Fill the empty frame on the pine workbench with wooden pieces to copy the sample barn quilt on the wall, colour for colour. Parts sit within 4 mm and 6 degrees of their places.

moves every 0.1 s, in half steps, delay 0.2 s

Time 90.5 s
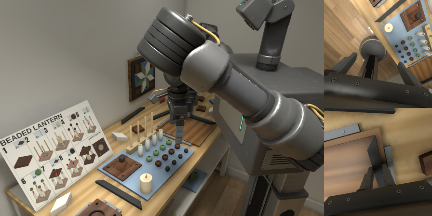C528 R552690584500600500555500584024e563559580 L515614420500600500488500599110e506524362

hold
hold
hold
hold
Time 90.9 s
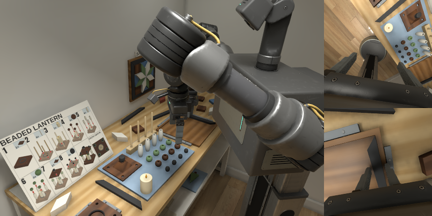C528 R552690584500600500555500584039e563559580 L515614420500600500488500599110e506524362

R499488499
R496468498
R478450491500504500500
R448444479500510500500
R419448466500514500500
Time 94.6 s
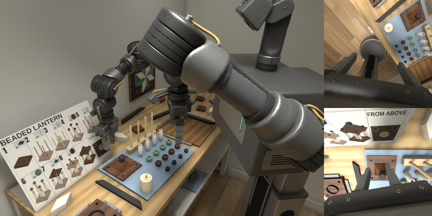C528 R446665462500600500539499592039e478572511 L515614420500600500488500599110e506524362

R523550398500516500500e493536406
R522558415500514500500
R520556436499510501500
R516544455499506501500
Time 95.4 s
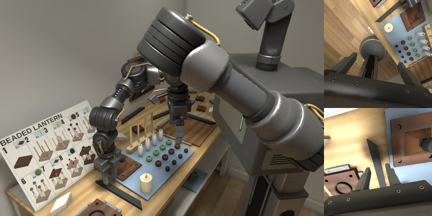C528 R452682431500600500554500584039e475586480 L515614420500600500488500599110e506524362

R500500500500502500500
hold
hold
R497516500
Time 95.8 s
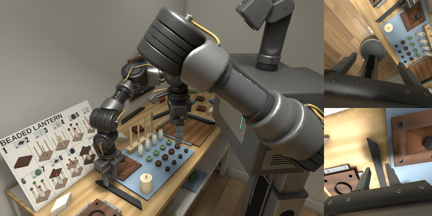C528 R452683430500600500555500584039e475587480 L515614420500600500488500599110e506524362

R496532501
R497540500
R499536501
R500526500
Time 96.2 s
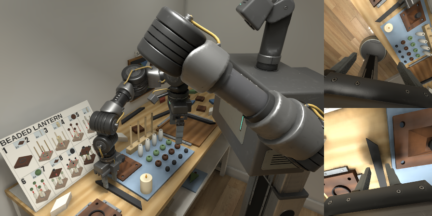C528 R452688430500600500555500584039e476590479 L515614420500600500488500599110e506524362

R500514500
R500506500
hold
R500500500
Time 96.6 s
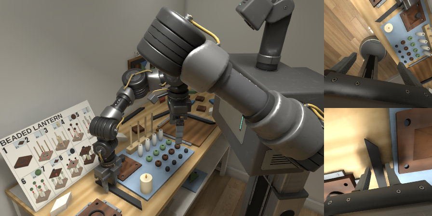C528 R452692430500600500555500584039e476593478 L515614420500600500488500599110e506524362

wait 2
R501498499500500500461
hold
R500500500
hold
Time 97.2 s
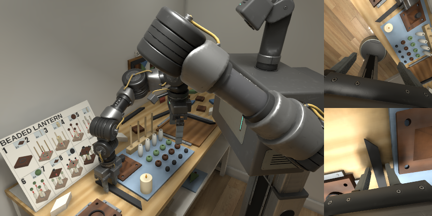C528 R452692430500600500555500584027e476593478 L515614420500600500488500599110e506524362

R499488501
R500468503
R491444514500502500500
R479428533500508500500
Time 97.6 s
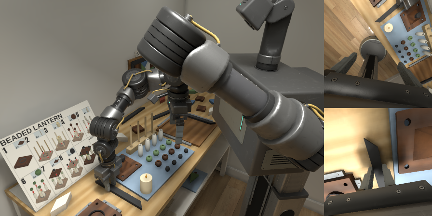C528 R452691430500600500555500584024e476593478 L515614420500600500488500599110e506524362

R465420554500518500500
R457420572500526500500e496434558
R458424590501538499500e499430566 Le500500500
R465432600501552499500e504438572
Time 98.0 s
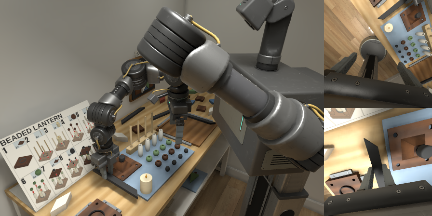C528 R447676438499600500562500579024e474580488 L515614420500600500488500599110e506524362

R477444608500566500500e511450585
R491456614500578500500e517464598
R504468619499584499500e524468603
R513478621499582499500e530476600
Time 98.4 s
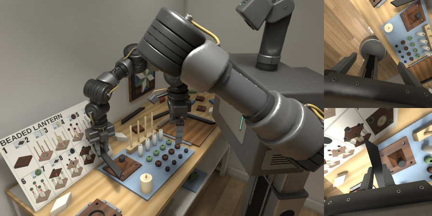C528 R440662459499600500587500548024e477569506 L515614420500600500488500599110e506524362

R522486621501574499500
R530494622501564499500
R539500619500550500500
R546504618500538500500
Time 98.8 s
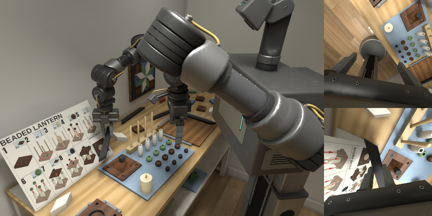C528 R443658485500600500600500494024e484567528 L515614420500600500488500599110e506524362

R556506614500530500500
R562506609500524500500
R566508607501520499500e577506589
R569508608501518499500e583504584
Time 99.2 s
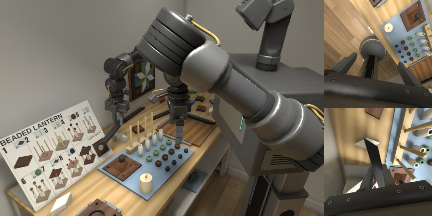C528 R454659509500600500595500468024e498569549 L515614420500600500488500599110e506524362

R571510603500518500500e590508580
R575512602500518500500
R578514602499516499500
R578514599500516500500
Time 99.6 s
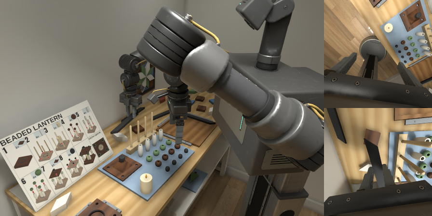C528 R468661531500600500589500455024e516571566 L515614420500600500488500599110e506524362

R578518594501516499500
R584524591501516499500
R588526587500514500500
R591528582500512500500
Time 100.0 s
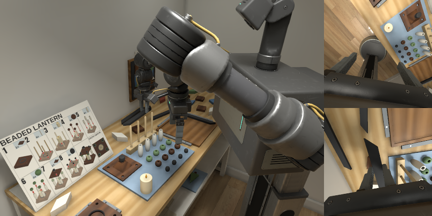C528 R484665551500600500584500445024e538576577 L515614420500600500488500599110e506524362

R597532576
R599536569
R598540559500498500500e604522507
R596542548500494500500
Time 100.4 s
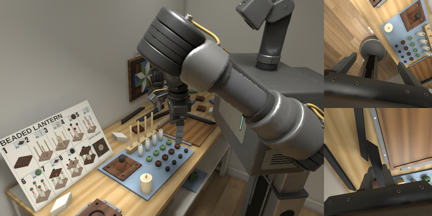C528 R504671568500600500580500440024e561580582 L515614420500600500488500599110e506524362

R585542536501492501500
R571538527501490501500
R550530516500492500500
R529520508
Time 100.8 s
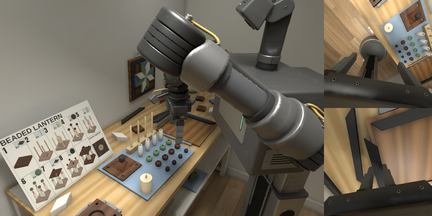C528 R521679577500600500582500442024e574583582 L515614420500600500488500599110e506524362

R515512502500498500500
R506504500
hold
hold
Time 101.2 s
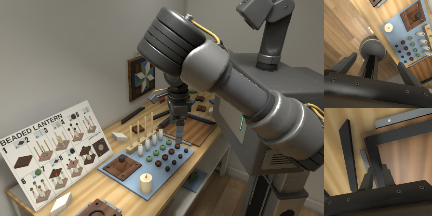C528 R528684579500600500584500446024e581583581 L515614420500600500488500599110e506524362

hold
R497504500
R497510500
R500518500e492510500
R501524499
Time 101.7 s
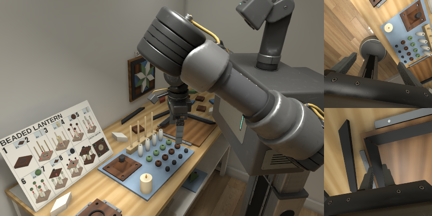C528 R528685579500600500584500446024e580583581 L515614420500600500488500599110e506524362

R500520500
R500516500
R500510500
R500506500
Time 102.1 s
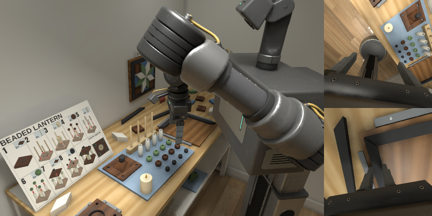C528 R528689579500600500584500446024e578584581 L515614420500600500488500599110e505524362

hold
R497500500
hold
hold
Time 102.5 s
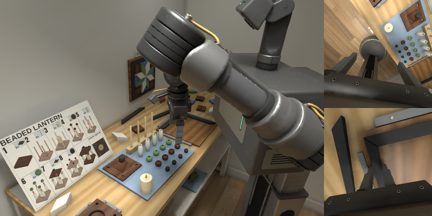C528 R528690579500600500584500446024e577584581 L515614420500600500488500599110e505524362

hold
R499500501500500500510
hold
R500500500
hold
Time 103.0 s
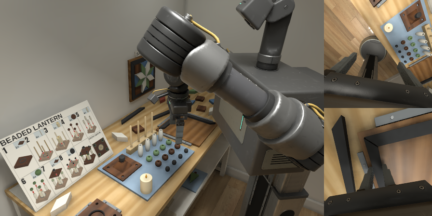C528 R528690579500600500584500445034e577584582 L515614420500600500488500599110e505524362

R499490499500496500500
R494470500500492500500
R482460498501478501500
R463466496503454503500
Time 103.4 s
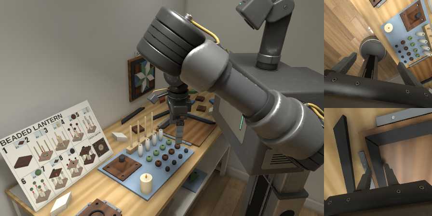C528 R527688579500600500585500448034e578584581 L515614420500600500488500599110e505524362

R446480495504434502500e459496503
R434490496504422502500
R429496497504418502500
R434498496504416502500
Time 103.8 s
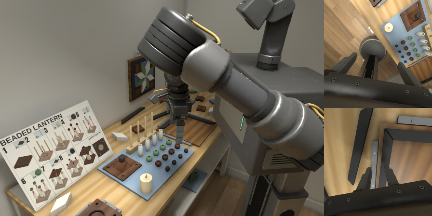C528 R517683578498600502599502487034e571582582 L515614420500600500488500599110e506524362

R432498494504416502500
R432498494506416503500
R434500496506416503500
R434500496507416502500
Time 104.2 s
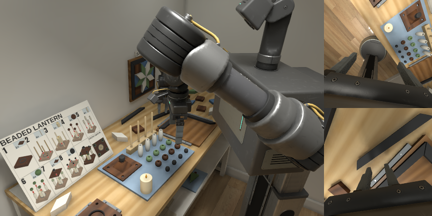C528 R503682578496600503589503546034e557580581 L515614420500600500488500599110e506524362

R431498496507416502500
R432498494508416500500
R432498494508416500500
R432500494508416500500
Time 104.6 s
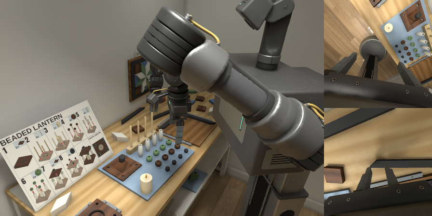C528 R489683577493600504547500588034e545580579 L515614420500600500488500599110e506524362

R434500496510418499500
R432500497510418499500
R431498496510416499500
R432498494511416500500
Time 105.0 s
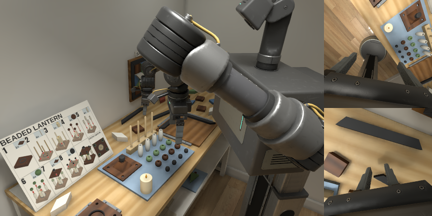C528 R475683576491599506489493599034e533580575 L515614420500600500488500599110e506524362

R434498493511418500500e445492472
R438498495511422498500e445498469
R443498498510432499500e454506474
R456500497510444499500
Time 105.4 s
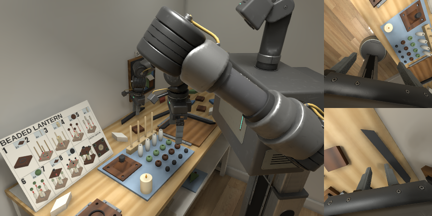C528 R461682575488599507436487576034e521580569 L515614420500600500488500599110e506524362

R469500499507460499500
R480498499504474499500
R489498500503486500500
hold
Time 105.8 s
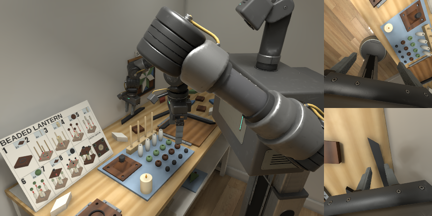C528 R454682575487599508416485552034e515581565 L515614420500600500488500599110e506524362

hold
hold
R499518501
R496534504
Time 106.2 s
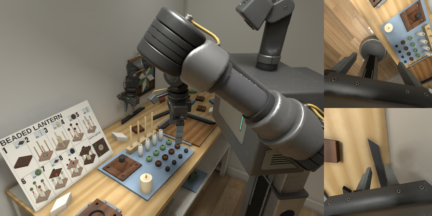C528 R453682575486599508415484550034e515581565 L515614420500600500488500599110e506524362

R493542504500502500500
R494538503
R496526501
R499514501
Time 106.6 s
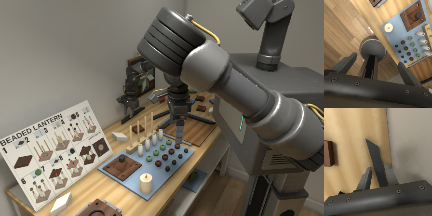C528 R452690575487599508415484550034e512585562 L515614420500600500488500599110e506524362

hold
hold
R500500500
hold
hold
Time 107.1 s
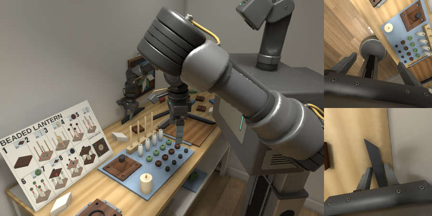C528 R452692576486599508415484550034e511587562 L515614420500600500488500599110e506524362

R500498500500500500466
hold
hold
R501500499
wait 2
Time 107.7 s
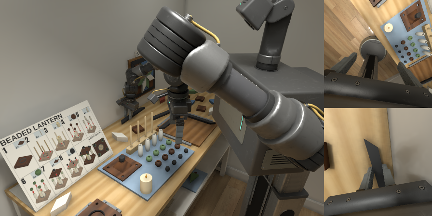C528 R452692576486599508415484550025e511587562 L515614420500600500488500599110e506524362

R501494499
R501484499
R504472499
R504464496
R506466497
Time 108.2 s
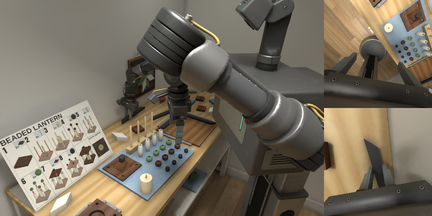C528 R452690576486599508415484550025e513585563 L515614420500600500488500599110e506524362

R503474497
R503486497
hold
R500498500
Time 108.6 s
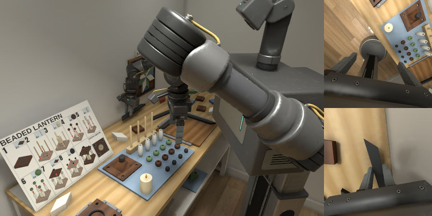C528 R453684575486599508415484550025e515582565 L515614420500600500488500599110e506524362

hold
hold
R513496491
R528492480
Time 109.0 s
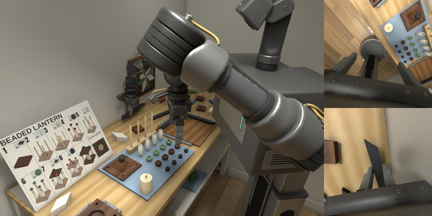C528 R453684575486599508415484550025e515582565 L515614420500600500488500599110e506524362

R544492468501500499500
R548500464
R532520476
R509540492
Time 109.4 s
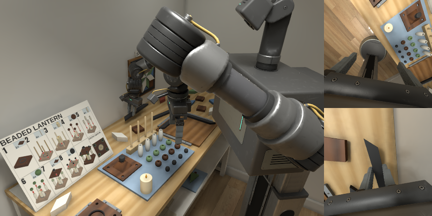C528 R461683569487599509415484550025e521580569 L515614420500600500488500599110e506524362

R496544501
R494534503
R497520503500500500500
R500510500
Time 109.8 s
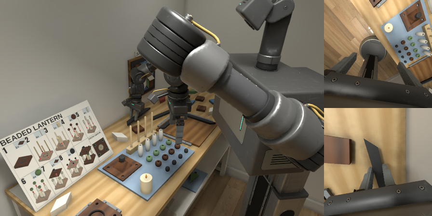C528 R461691569487599509415485550025e519584567 L515614420500600500488500599110e506524362

hold
hold
hold
R500500500500500500510
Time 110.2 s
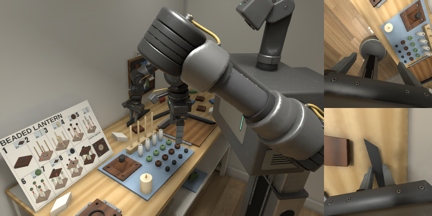C528 R461692569487599509415485550025e518585567 L515614420500600500488500599110e506524362

hold
hold
hold
R500500500499500499500
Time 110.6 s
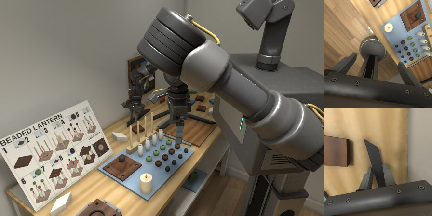C528 R461692569487599509415485550035e518584567 L515614420500600500488500599110e506524362

R500500500497500494500
R500500500495500491500
R500500500491500487500
R501498499489500485500
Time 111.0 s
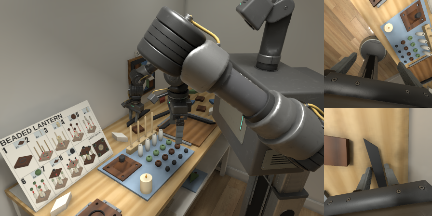C528 R461692569490599506415489551035e517585566 L515614420500600500488500599110e506524362

R500498497491500487500
R500498497495500491500
R500500500
hold
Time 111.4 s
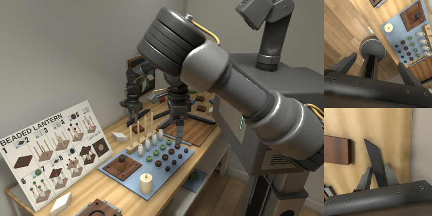C528 R461692569499600500414499551035e512586562 L515614420500600500488500599110e506524362

hold
hold
R500498500500498500465
hold
R500500500500500500500
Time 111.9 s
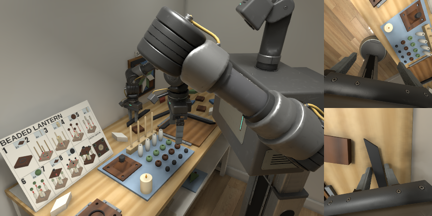C528 R461692569500600500414500551035e511586562 L515614420500600500488500599110e506524362

hold
R501488499
R501470499
R517454492500512500500
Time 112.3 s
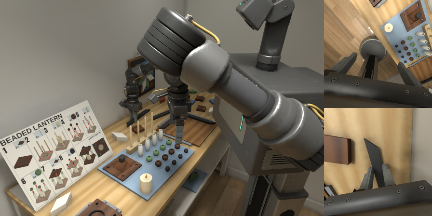C528 R461692569500600500414500551024e512585562 L515614420500600500488500599110e506524362

R546448482500530500500
R578458472499548499500
R599476463499562499500
R609492459499570499500
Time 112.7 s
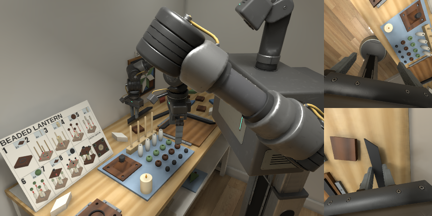C528 R467683566499600500422499562024e522580570 L515614420500600500488500599110e506524362

R615500457500574500500
R614500455500574500500
R614500455499574499500
R616500455499576499500
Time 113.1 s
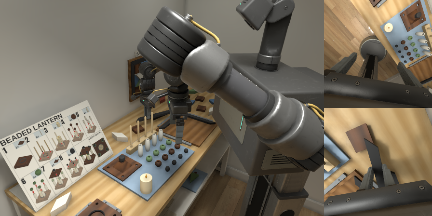C528 R490681558499600501461499592024e541580578 L515614420500600500488500599110e506524362

R615500457499576499500
R605500452499572499500
R590500444499568499500
R556502440499560499500
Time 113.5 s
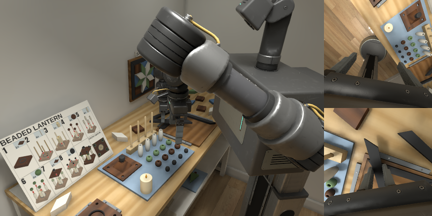C528 R513681549499600501514500599024e555580581 L515614420500600500488500599110e506524362

R512506442499548499500
R486510456499532499500
R487516477500516500500
R495514494
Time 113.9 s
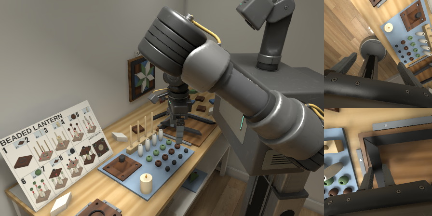C528 R522682537500600500551500586024e550581580 L515614420500600500488500599110e506524362

R500506500500500500500
hold
hold
hold
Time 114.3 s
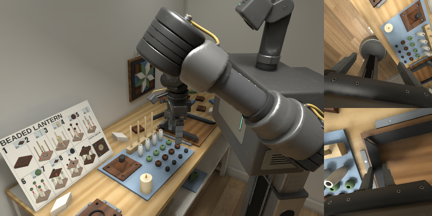C528 R520684536500600500554500584024e548582580 L515614420500600500488500599110e506524362

hold
hold
R500506500
R499512501
